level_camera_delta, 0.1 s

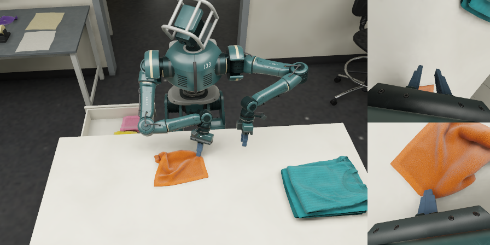R 21 1461 1208, -19 88 -44, -92 -1 38, 0. L 244 1350 1187, -7 96 -26, 4 -26 -96, 31. Base. Camera 2281, -3 71 70, 100 4 0

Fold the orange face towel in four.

R511502506502501500501 L500500500 B500500500
